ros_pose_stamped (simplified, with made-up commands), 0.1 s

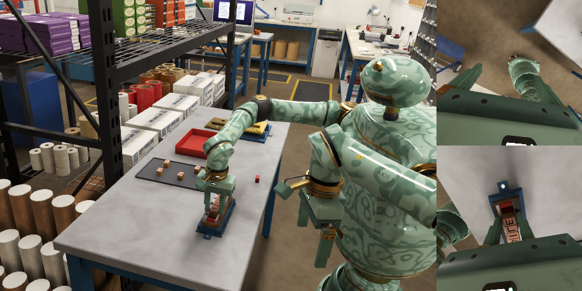R 553 -46 65, 0 0 -100, 93 -36 0, 34. L 383 304 246, 0 0 -100, 0 -100 0, 110. Base. Camera 637 848 721, -8 -90 -44, -100 7 6
right_pose: {position: {x: 0.5527, y: -0.0458, z: 0.0645}, orientation: {x: -0.824, y: -0.567, z: -0.002, w: 0.000}}
right_gripper: {position: 0.0339}
left_pose: {position: {x: 0.3826, y: 0.3042, z: 0.2457}, orientation: {x: 1.000, y: 0.001, z: -0.001, w: 0.000}}
left_gripper: {position: 0.1100}
base: {forward: 0.0000, left: 0.0000, turn_left: 0.000}

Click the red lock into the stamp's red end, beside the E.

right_pose: {position: {x: 0.5520, y: -0.0473, z: 0.0763}, orientation: {x: -0.826, y: -0.564, z: -0.002, w: 0.000}}
right_gripper: {position: 0.0334}
left_pose: {position: {x: 0.3824, y: 0.3041, z: 0.2458}, orientation: {x: 1.000, y: 0.001, z: 0.000, w: 0.000}}
